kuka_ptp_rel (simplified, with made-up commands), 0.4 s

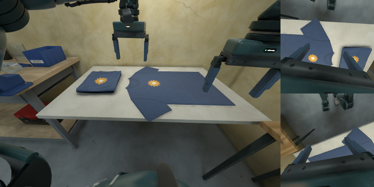R joints 139 43 -108 106 -52 97 -121, 375 -180 1055, 0 0 -100, 0 100 0, 110. L joints 135 19 -121 65 -47 97 -142, 511 143 1087, 0 0 -100, 0 100 0, 110. Torso joints 260. Base. Head 12 37. Camera 113 18 1203, 78 17 -60, 21 -98 0

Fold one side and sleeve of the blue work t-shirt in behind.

L: PTP_REL {A1 0.03, A2 0.03, A3 0.00, A4 0.06, A5 0.00, A6 -0.01, A7 0.02}
SET_base({forward 90.9, left -51.4, turn_left 2.78})
